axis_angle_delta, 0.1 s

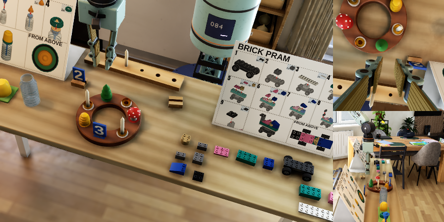R 744 -322 167, 2 -1 -100, 0 -100 1, 28. Camera 1690 69 1123, -64 -10 -76, -27 96 10

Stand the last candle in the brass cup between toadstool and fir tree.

position: -5.3 1.1 0.0; rotation: 0.37 0.93 -0.05 1.2
